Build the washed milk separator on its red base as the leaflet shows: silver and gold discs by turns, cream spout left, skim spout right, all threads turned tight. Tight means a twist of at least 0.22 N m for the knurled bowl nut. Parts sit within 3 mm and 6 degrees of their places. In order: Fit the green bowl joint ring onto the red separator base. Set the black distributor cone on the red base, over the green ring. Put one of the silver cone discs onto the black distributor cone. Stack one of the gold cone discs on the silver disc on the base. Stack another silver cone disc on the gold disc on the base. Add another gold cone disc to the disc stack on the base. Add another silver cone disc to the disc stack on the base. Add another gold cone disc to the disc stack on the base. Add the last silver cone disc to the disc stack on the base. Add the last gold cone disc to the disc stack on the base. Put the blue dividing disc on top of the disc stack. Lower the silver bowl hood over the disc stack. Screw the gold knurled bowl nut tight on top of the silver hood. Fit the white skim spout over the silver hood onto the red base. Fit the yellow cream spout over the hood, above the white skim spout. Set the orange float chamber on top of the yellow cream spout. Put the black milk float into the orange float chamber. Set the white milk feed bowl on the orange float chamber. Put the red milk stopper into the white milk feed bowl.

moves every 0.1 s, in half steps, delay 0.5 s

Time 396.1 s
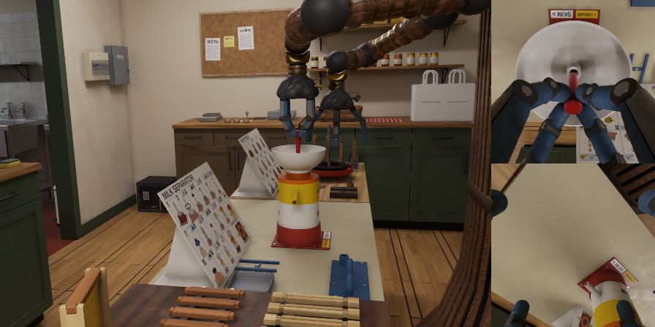C511 R583569693500600500480500402190t500395679i604500679m500605679r395500679e633491783 L539555625500600500555500417016t500517678i517500679m500482678r482500679e545475521

L503514499
Le499496504
hold
hold
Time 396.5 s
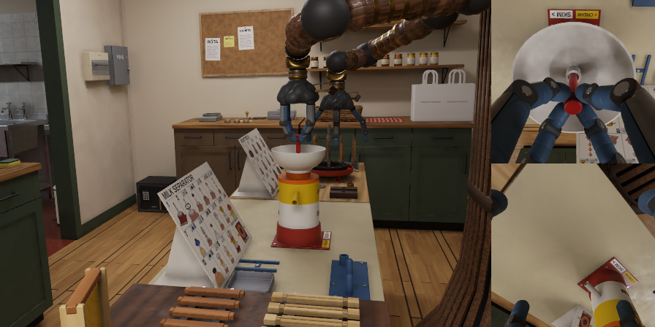C511 R583569693500600500480500402190t500395679i604500679m500605679r395500679e633491783 L539559625500600500555500417016t500517678i517500679m500482678r482500679e545477521

hold
hold
L501498496
hold
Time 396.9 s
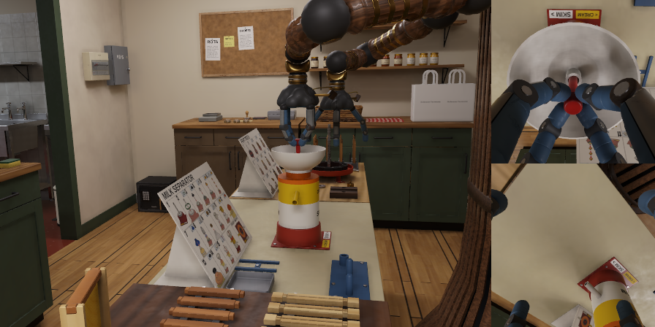C511 R583569693500600500480500402190t500395679i604500679m500605679r395500679e633490783 L539561625500600500555500417016t500517678i517500679m500482678r482500679e545477521

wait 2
Lt500494497i491500495m500508496r509500495
Lt500499500i499500500m500501500r501500500
Lt500501500i501500500m500499500r499500500
Lt500502500i501500500m500499500r499500500
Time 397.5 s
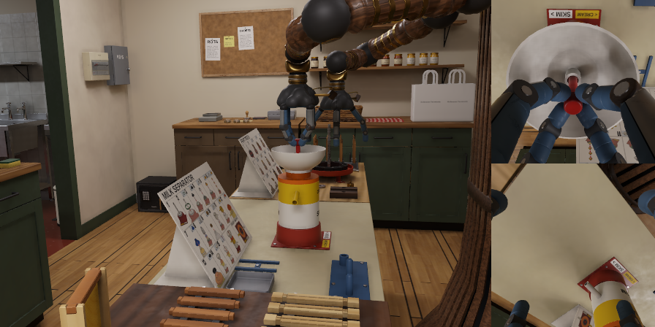C511 R583569693500600500480500402190t500395679i604500679m500605679r395500679e633490783 L539561625500600500555500417019t500519679i519500679m500480679r481500679e546477521

Lt500502499i502500499m500498499r498500499
Lt500502499i502500499m500498499r498500499
Lt500508500i509500500m500492500r491500500
hold
Lt500506501
hold
Lt500501500
L501498498m500499500
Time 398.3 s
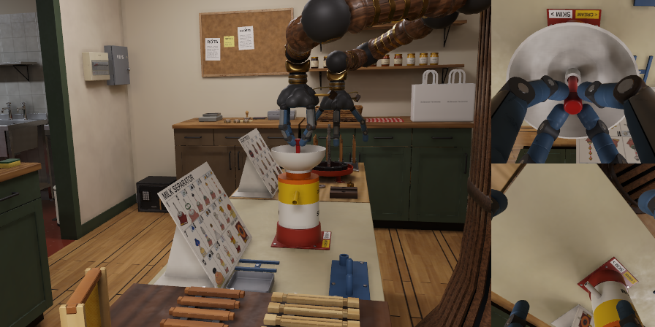C511 R583569693500600500480500402190t500395679i604500679m500605679r395500679e633490783 L539561625500600500555500417026t500523678i522500678m500477678r477500678e546477521

L501486498500502500500
L503468499500506500500
L504448495500512500500
L505430487500518500500
L508434467500520500500e507452469
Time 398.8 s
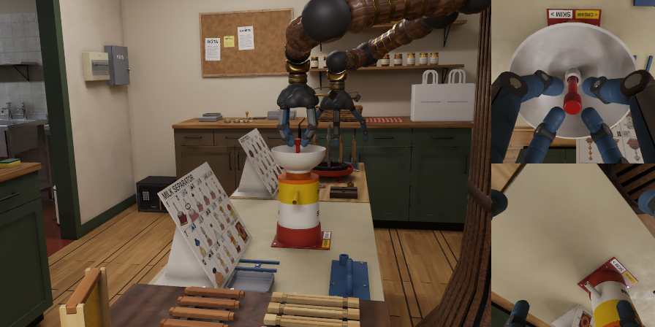C511 R583569693500600500480500402190t500395679i604500679m500605679r395500679e633490783 L539561625500600500555500417037t500528679i528500679m500472679r471500679e546477521

L512460443500520500500e521466448
L516488421500520500500e536486430
L517508406499522497500
L518520398499524497500
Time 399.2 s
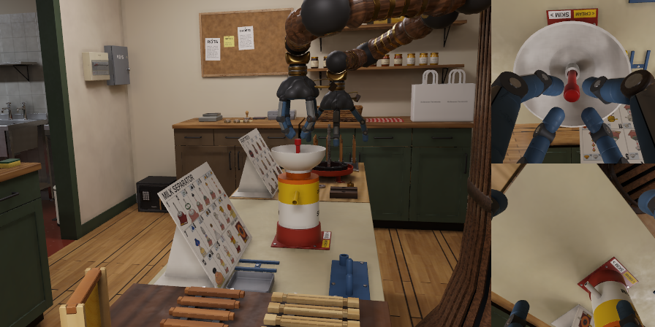C511 R583569693500600500480500402190t500395679i604500679m500605679r395500679e633490783 L539550623500600500548500412038t500529679i528500679m500471679r471500679e545471519

L518522398500524500500
L519522401500524500500e568494418
L520522403498524499500e568486425
L520522403498522499500e573488429
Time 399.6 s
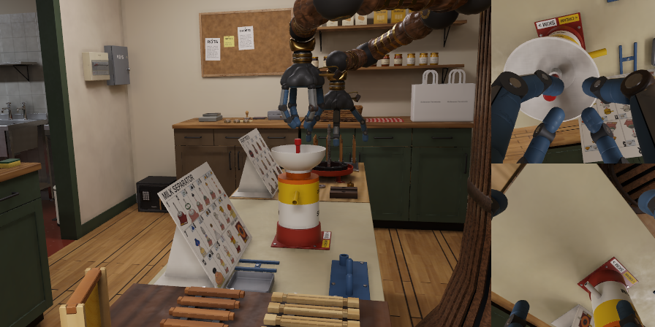C511 R583569693500600500480500402190t500395679i604500679m500605679r395500679e634491783 L542546608500600500533500406038t500529679i528500679m500471679r471500679e553467504

L518520402498522499500
L519520401498524499500
L520522403500524500500
L518522404499524502500e586482446
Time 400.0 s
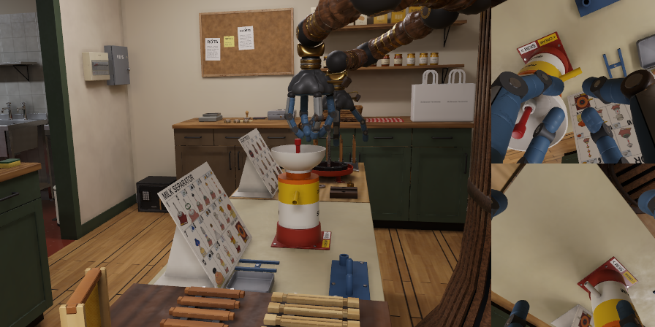C511 R583569693500600500480500402190t500395679i604500679m500605679r395500679e634490783 L546551586500600500515500401038t500529679i528500679m500471679r471500679e569466485

L517520406497522501500e581478453
L516516421498518499500e565478466
L512510443498514499500e546484478
L507506469500508500500
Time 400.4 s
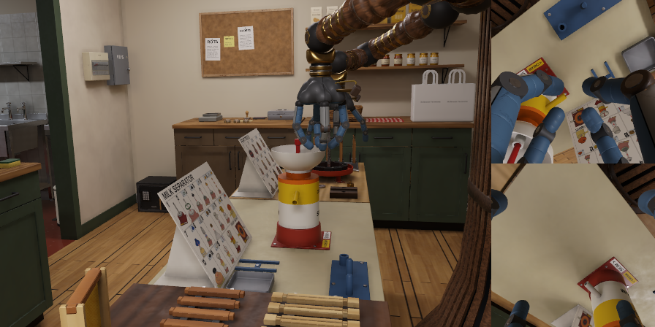C511 R583569693500600500480500402190t500395679i604500679m500605679r395500679e634490783 L550556564500600501497501400038t500529679i528500679m500471679r471500679e589464470

L504502489
hold
hold
hold
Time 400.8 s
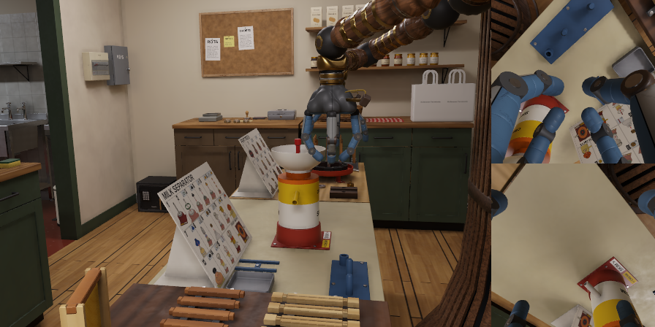C511 R583569693500600500480500402190t500395679i604500679m500605679r395500679e633491783 L553560548500600500483500401038t500529679i528500679m500471679r471500679e602460463

hold
hold
L504498501
L503498503
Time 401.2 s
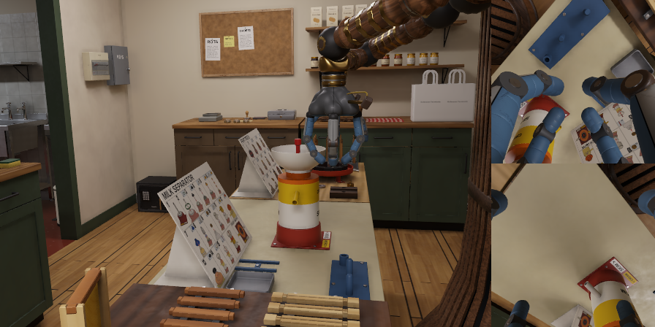C511 R583569693500600500480500402190t500395679i604500679m500605679r395500679e633490783 L553561545500600501481501402038t500529679i528500679m500471679r471500679e607459461

hold
hold
hold
hold
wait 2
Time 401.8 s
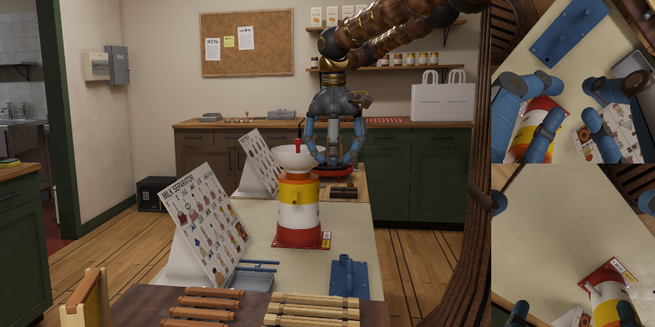C511 R583569693500600500480500402190t500395679i604500679m500605679r395500679e633490783 L553561546500600500481500402038t500529679i528500679m500471679r471500679e606459461

hold
hold
hold
hold
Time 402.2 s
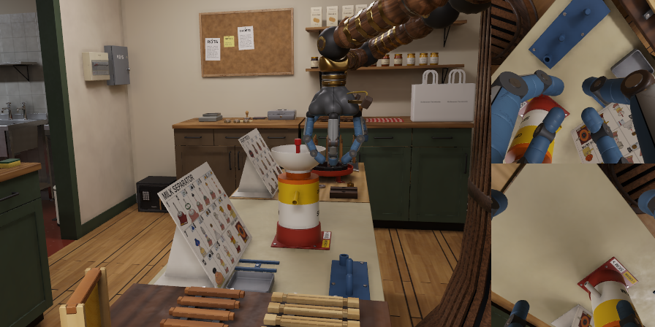C511 R583569693500600500480500402190t500395679i604500679m500605679r395500679e633490783 L553561546500600500481500402038t500529679i528500679m500471679r471500679e606459461

hold
hold
hold
hold
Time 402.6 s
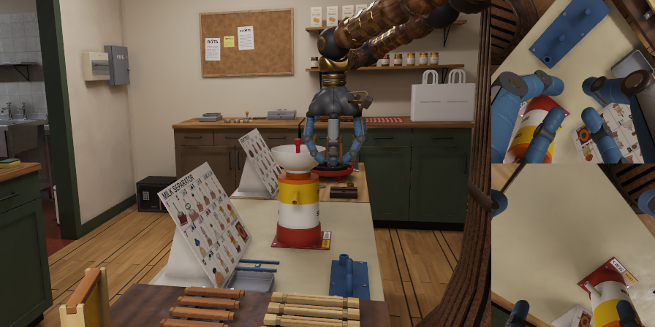C511 R583569693500600500480500402190t500395679i604500679m500605679r395500679e633490783 L553561546500600500481500402038t500529679i528500679m500471679r471500679e606459461

done
